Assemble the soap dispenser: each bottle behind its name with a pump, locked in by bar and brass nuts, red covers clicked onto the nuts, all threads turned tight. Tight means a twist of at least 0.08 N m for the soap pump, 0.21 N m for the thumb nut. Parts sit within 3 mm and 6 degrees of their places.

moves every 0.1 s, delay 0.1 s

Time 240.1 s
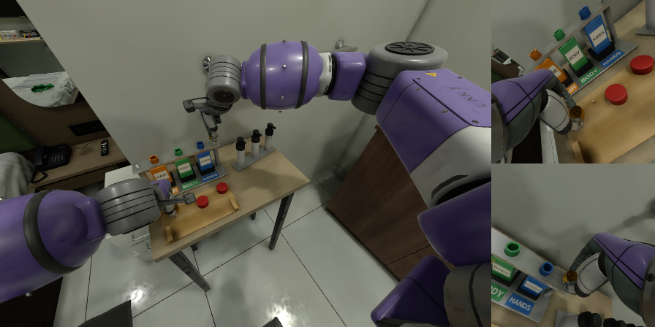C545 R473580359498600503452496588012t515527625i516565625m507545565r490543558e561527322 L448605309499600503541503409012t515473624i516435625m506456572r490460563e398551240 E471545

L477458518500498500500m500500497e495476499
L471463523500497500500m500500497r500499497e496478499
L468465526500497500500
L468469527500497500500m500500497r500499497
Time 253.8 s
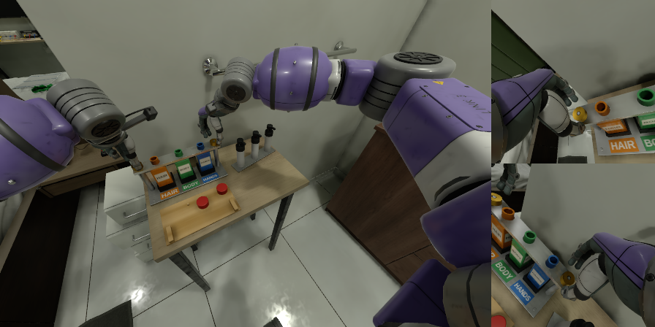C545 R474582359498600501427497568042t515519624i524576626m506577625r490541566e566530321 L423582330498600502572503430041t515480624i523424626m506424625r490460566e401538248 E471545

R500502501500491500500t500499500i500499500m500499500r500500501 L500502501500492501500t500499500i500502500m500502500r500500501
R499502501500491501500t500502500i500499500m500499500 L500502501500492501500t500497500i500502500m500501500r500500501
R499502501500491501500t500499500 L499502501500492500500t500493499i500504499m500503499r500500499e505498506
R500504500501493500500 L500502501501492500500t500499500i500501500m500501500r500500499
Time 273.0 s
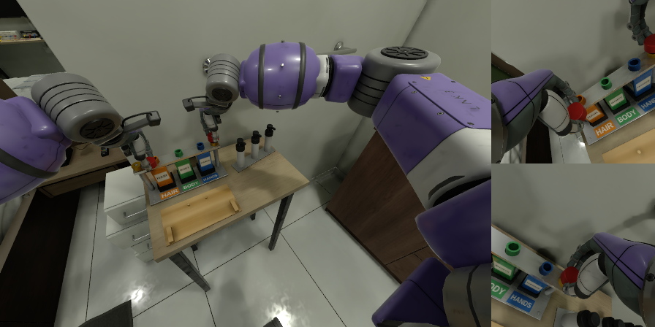C545 R474580359500600500452500588029t515525624i524568625m507569625r490542556e560528322 L433578328500600500547500412030t515476624i524431625m506431625r490460558e399539245 E471545

L480508506m500506498
L490510503r500499499
L497508501t502487497i499507499
hold
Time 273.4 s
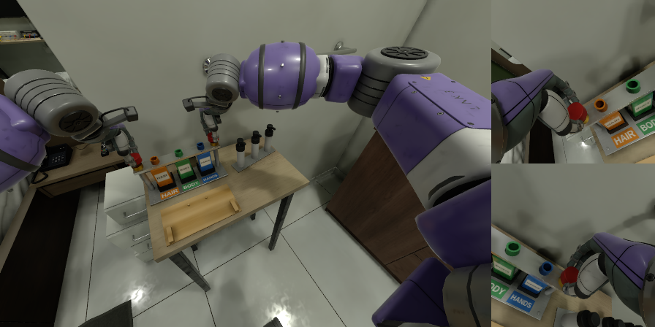C545 R474580359500600500452500588029t515525624i524568625m507569625r490542556e560528322 L423579331501600500548500412029t515476624i524431625m506432625r490459557e398540243 E471545

hold
hold
R500501500 L500501499
R500503500 L500503499500500499500
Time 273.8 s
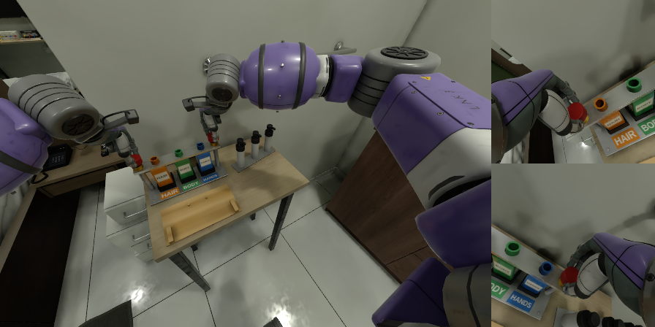C545 R474580359500600500452500588029t515525624i524568625m507569625r490542556e560528322 L423580331500600501548500412029t515476624i524431625m506432625r490458556e397541243 E471545

R500505499 L499505499
R500505499 L499505500
R500504500 L500504500
R501503501 L500503500
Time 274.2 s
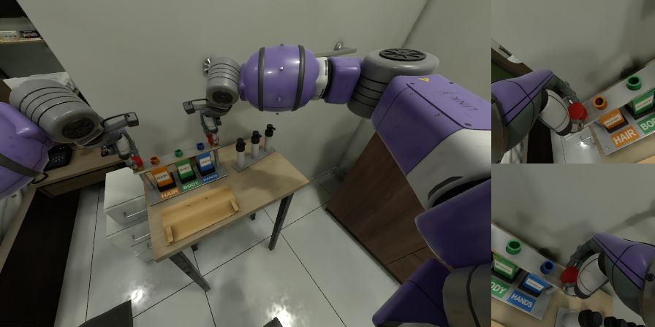C545 R473582359500600500452500588029t515525624i524568625m507569625r490542556e560529322 L422582331501600501548500412029t515476624i524431625m506432625r490458556e397542242 E471545

R500504500 L501503500e499498499
R500504500e499497500 L500504500
R500504500e499497500 L500504500
R500503500 L500504500
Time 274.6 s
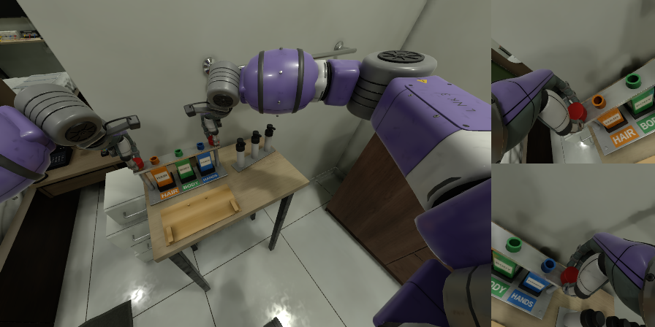C545 R474584359500600500452500588029t515525624i524568625m507569625r490542556e560529322 L423583331501600501548500412029t515476624i524431625m506432625r490458556e397541242 E471545

R500504500 L500504500
hold
L500500500500500499500
hold
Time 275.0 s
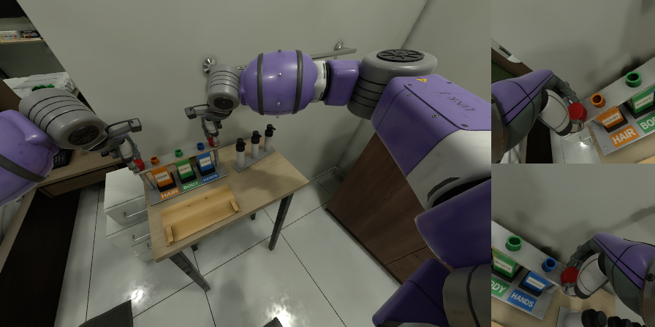C545 R474585359500600500452500588029t515524624i524568625m507569625r490542556e560529322 L422585331501600501548500412029t515476624i524431625m506432625r490458556e397542242 E471545

hold
Rt501507499i500497500m499496499 Lt500493499i499504499m500503499
Rt501500500i500500501m500499500 Lt500499500i500501500m500501500
Rt500499500i500501500m500501500 Lt500501500i500499500m500499500
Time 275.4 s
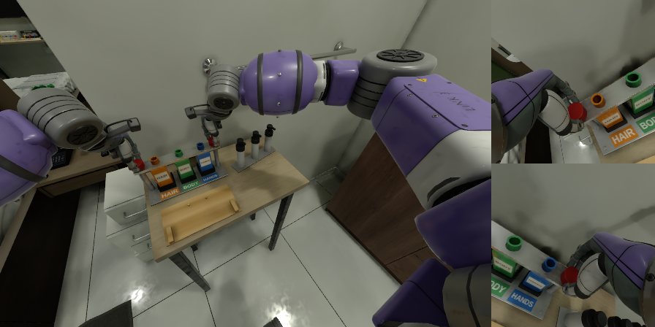C545 R474585359500600500452500588029t515524624i524568625m507569625r490542556e560529322 L422584331502600501548500412029t515476624i524431625m506432625r490458556e397542242 E471545

R500500500t500499500i500502500m501502500 Lt500501500i500498500m500498500
R500495500t499498500i500502500m500503500 L500495500t500502500i500497500m500497500
R500490500t500498500i500503500m500503500 L500490500t500503500i500497500m500497500
R500487501t500493500i500507500m500507500r500499504 L500486501t500507500i500493500m500493500r500501504
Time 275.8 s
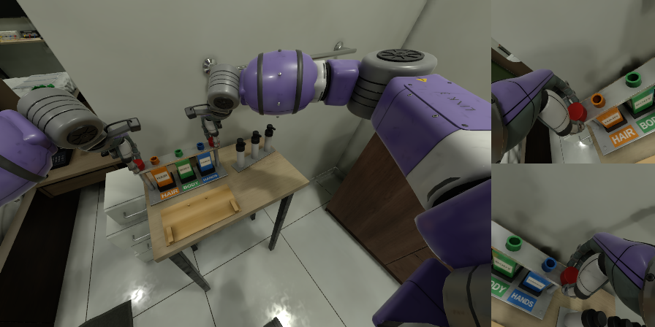C545 R474584359500600500452500588033t515522625i524570625m507571626r490542556e560529322 L422584331502600501548499412034t515478624i524429626m506430625r490458556e397542242 E471545

R499489502r500499505 L499489502t500505500r500501505
R496492507i500505500r500499505 L496493508i500496500r500502507
R493496513t500499500r500499506 L493497513t500501500m500498500r500501506
R491500516 L492500517
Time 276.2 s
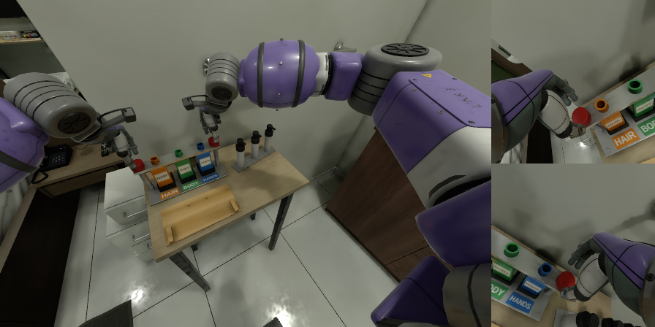C545 R473580360500600500452500588046t515516625i524577625m507578626r490541561e559527322 L422580332502600501548500412046t515483624i524422626m506423625r490459561e397540243 E471545

R491503516r500499504 L492502516
R494506510 L495506510r500500501
R498510504r500500501 L497510504r500500501
R499513500 L500513500
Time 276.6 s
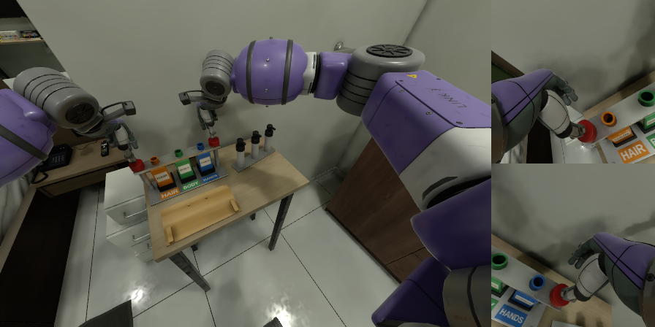C545 R470580366500600500452500588047t515516625i524577625m507578626r490540566e554528323 L419580338502600500548499412047t515484624i524422626m506422625r490460565e400540246 E471545

R500517500 L500516500
R500519501 L500519500
R501521501 L499520501
R501521501 L499521501t501501501
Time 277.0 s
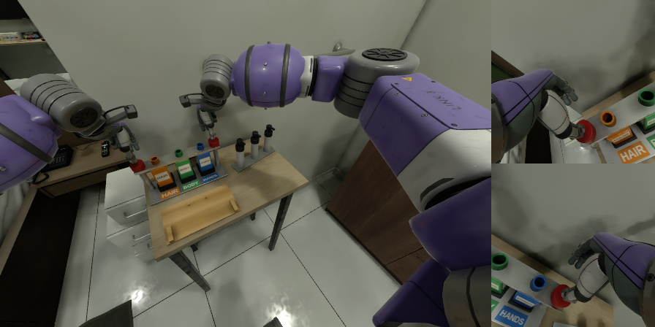C545 R469582367499600500452500588047t514516624i524577625m507578626r490540566e553529324 L419582339503600501548500412046t514484624i524422626m506422625r490460566e400542248 E471545

R501519501t502500501 L499519501
R501510502t503500501 L499509500e498500498
R502500500 L499499499t502501501e497495497
R506494491t503499501 L504493491t502502501e493495491
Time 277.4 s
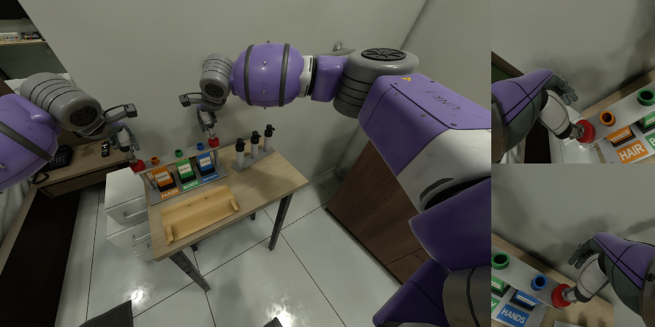C545 R469581367500600499452501588046t514516624i524577625m507578626r490540566e553529324 L419581338503600500548498412046t514483624i524422626m506422625r490460566e400541248 E471545

R510490482 L510490482e491496488
R509491484t500499500 L509491483
R504495493t499500500 Lt499500500
hold
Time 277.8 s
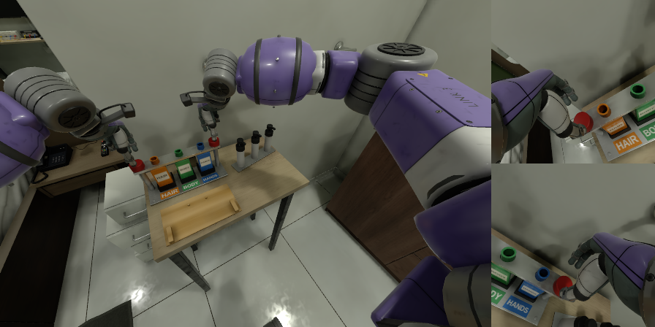C545 R472578361500600500452500588047t516515625i524577625m507578626r490540566e558527323 L422578333502600501548500412048t516485625i524422626m506422625r490460566e398539244 E471545

hold
Lt500499500
hold
Rt499499500i499502501m499499499
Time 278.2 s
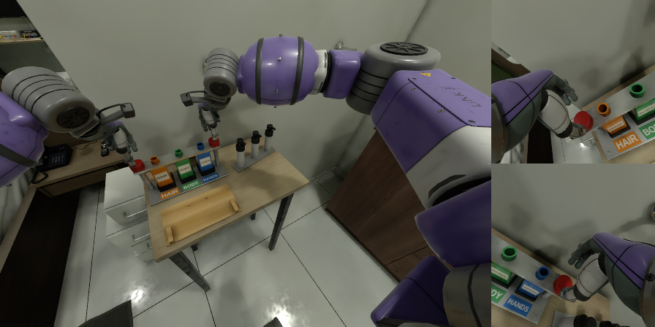C545 R473578361500600500452500588047t516516625i524577625m507578626r490540566e559527322 L422578333502600501548500412048t515485625i524422626m506422625r490460566e398539243 E471545

Rt499494500i498509501m499489495
Rt499484501i495518501m498474480
Rt500477499i494523498m499468460
Rt501478498i494519497m501479461
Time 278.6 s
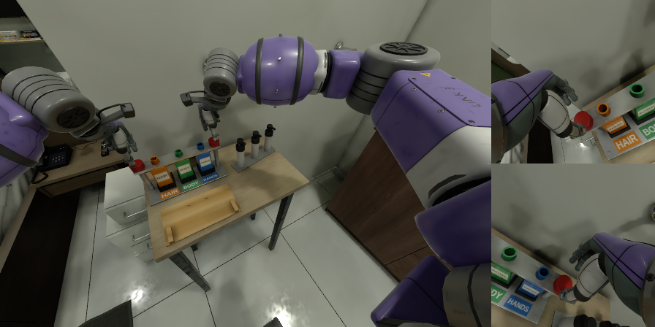C545 R473578361500600500452500588052t515509625i522587627m505566619r490540566e559527322 L422578333502600501548500412047t515484625i524422626m506422625r490460566e398539243 E471545

Ri496511497m501491473
Rm501498487
Rm500499493
hold
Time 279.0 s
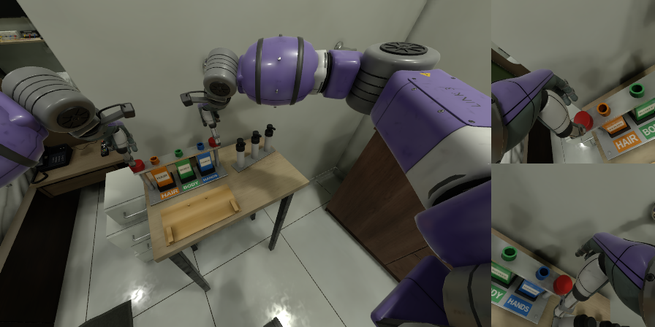C545 R473578361500600500452500588071t516488623i516606624m506544579r490540566e559527322 L422578333502600501548500412047t515484625i524422626m506422625r490460566e398539244 E471545

R503501500500503500500t499510501i499495501 L499499496
R508501500500507500500t499516502i499489502 L498497489
R514500500501511500500t499516501i499488501 L495493477
R517500499501515500500t500512500i500492499 L492490463500500501500
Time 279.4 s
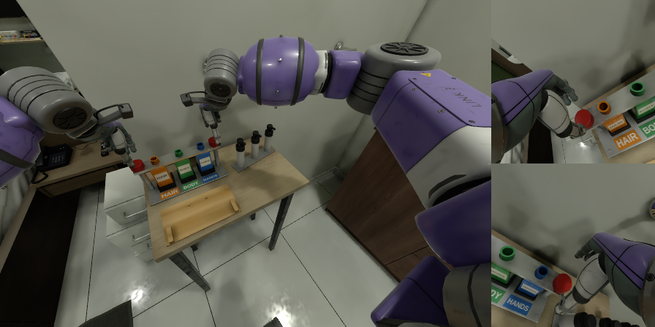C545 R474579361500600500456500590059t515496624i515598626m506544575r490540566e559527322 L421578331502600501548500412047t515484625i524422626m506422625r490460566e397539242 E471545

R518500499501517500500t500511500 L489487452
R517500499500518500500t500513500i500494499 L488486446
R516500500500518500500t500513500i500489500 L488485445e481489451
R515501500500518500500t500510500i500487500 L487485445499500500500e485489450
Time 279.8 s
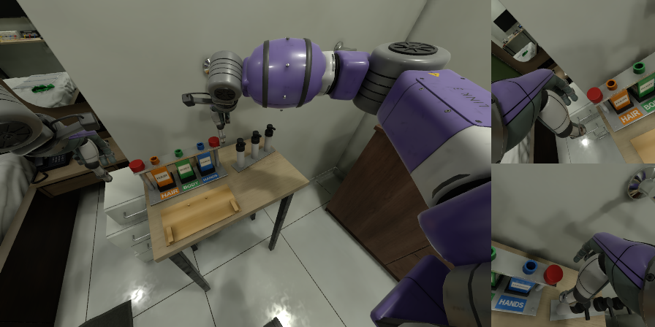C545 R480578361500600502474498597042t515510624i515590625m506544575r490540566e562527322 L418574316501600501548501412047t515484625i524422626m506422625r490460566e389538227 E471545

R516501500501518500500t500502500i500488500 L487484444e488491447
R516501499501518500500t500501500i500495500 L488485445e492493446
R517501499500518499500t500501500i500495500 L488485447499500501500e496493447
R517500500500517499500t500503500i500496500 L489486452e500492450
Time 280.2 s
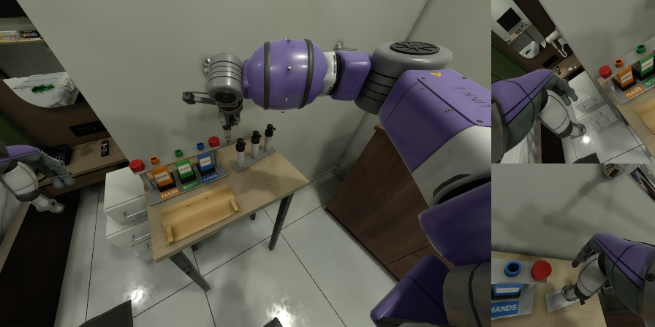C545 R488579361500600502503498600025t515519625i515575625m506543575r490540566e562526322 L412567290501600501548501412047t515484625i524422626m506422625r490460566e384534205 E471545

R517501500500516500500m500500499 L491489461
R515500500501513500500i500499500m501500500 L494492473
R511500500500509500500t500504499i500496499m500500499 L497496485
Rt500501500i500499500m500500501
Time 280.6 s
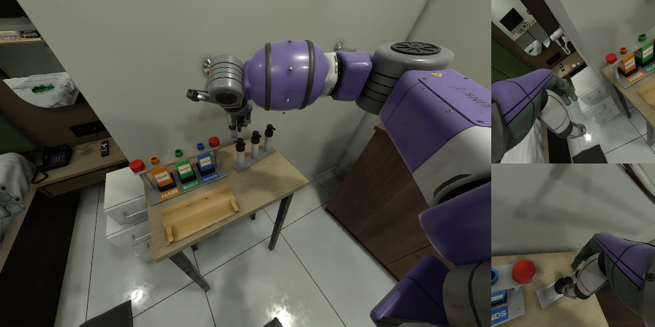C545 R494579361500600503525497597021t515522625i515572625m506543574r490540566e563527322 L409562274500600501548501413047t515484625i524422626m506422625r490460566e384532188 E471545

L499500499
Rt500498500
hold
R500503500
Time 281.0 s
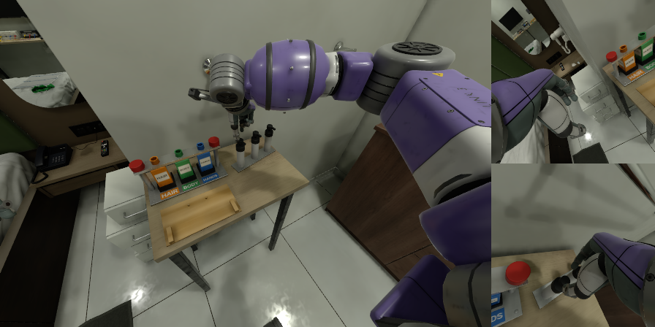C545 R496579360500600503528498596019t515523624i515571625m506543575r490540566e563527321 L408562273500600501548501412047t515484625i524422626m506422625r490460566e385532186 E471545

R500507501
R500511501500501500500
R500513500
R500512500
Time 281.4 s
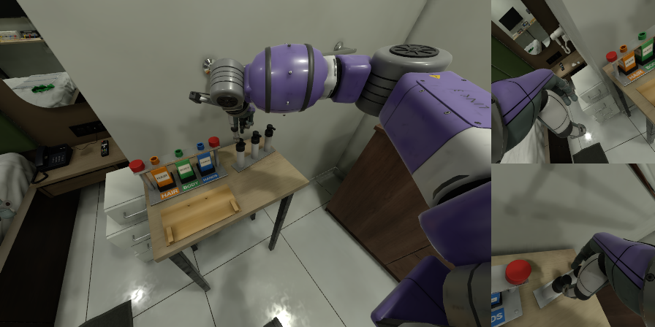C545 R496581361500600503529497596020t515522624i515571625m506543575r490540566e563528321 L408562273500600501548501412047t515484625i524422626m506422625r490460566e385532186 E471545

R500511500
R500507501
hold
hold
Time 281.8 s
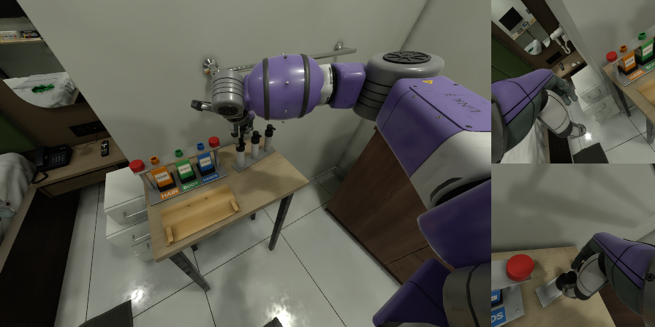C545 R496586361500600503529497596020t515522624i515571625m506543575r490540566e562530322 L408562273500600501548501412047t515484625i524422626m506422625r490460566e385532186 E471545

hold
Rt501505500i500495500
R500500500500501500500
Rt500505500i500495500
Rt500504500i500495500
Rt500503500i500495500
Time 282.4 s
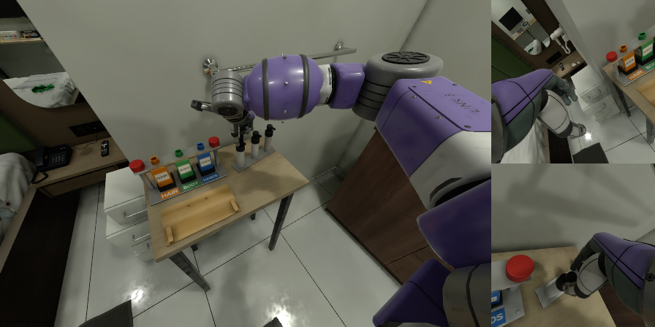C545 R496586361500600503530497595013t515527624i515567625m506543575r490540566e562530322 L408562273500600501548501412047t515484625i524422626m506422625r490460566e385532186 E471545

Rt500503500i500495500
Rt500504500i500495500
R500499500t500501500i500498500
R500493500t500507498i501492497m500500498r500500499
